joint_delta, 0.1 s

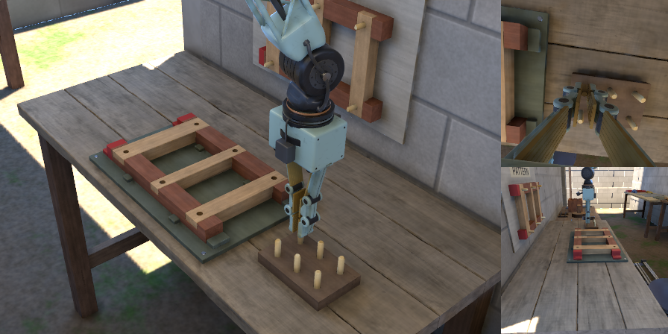R joints 15 47 103 0 30 -15, 780 -208 875, 0 0 -100, 0 -100 0, 10. Torso joints 164. Camera 74 -920 1693, 52 64 -57, 78 -63 0

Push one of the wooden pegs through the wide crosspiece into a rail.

R498484499500518502490
